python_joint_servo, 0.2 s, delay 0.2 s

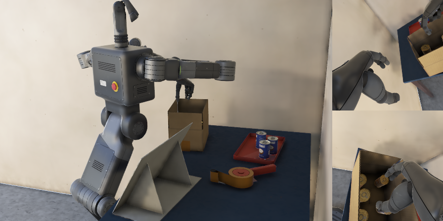R joints 83 27 -93 129 47 -90 97, 358 -16 1015, -6 6 -100, 99 11 -5, 64, tips 15 7 125, 24 86 125, 6 86 126, -10 40 66, -21 39 60. L joints 53 74 -41 121 90 -58 -4, 418 248 1113, 13 -12 -98, -69 70 -18, 75, tips 15 -2 124, 24 -92 125, 6 -91 125, -10 -40 66, -21 -39 59. Torso joints 378. Base. Camera -1048 -1508 1592, 62 72 -30, 75 -66 -4
right.servo_j([1.449, 0.477, -1.619, 2.249, 0.820, -1.564, 1.700])
right.gripper.move(0.064)
right.move_thumb(0.015, 0.007, 0.125)
right.move_index(0.024, 0.086, 0.125)
right.move_middle(0.006, 0.086, 0.126)
right.move_ring(-0.010, 0.040, 0.066)
right.move_little(-0.021, 0.039, 0.060)
left.servo_j([0.921, 1.291, -0.724, 2.106, 1.574, -1.019, -0.061])
left.gripper.move(0.075)
left.move_thumb(0.015, -0.002, 0.124)
left.move_index(0.024, -0.092, 0.125)
left.move_middle(0.006, -0.091, 0.125)
left.move_ring(-0.010, -0.040, 0.066)
left.move_little(-0.021, -0.039, 0.059)
torso.move(0.378)
base.move(0.000, 0.000, 0.000)

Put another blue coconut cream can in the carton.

right.servo_j([1.532, 0.849, -1.621, 2.281, 0.961, -1.273, 1.154])
right.gripper.move(0.063)
right.move_thumb(0.015, 0.008, 0.125)
left.servo_j([0.921, 1.291, -0.723, 2.106, 1.576, -1.019, -0.061])
left.move_index(0.023, -0.092, 0.125)
left.move_ring(-0.010, -0.040, 0.067)
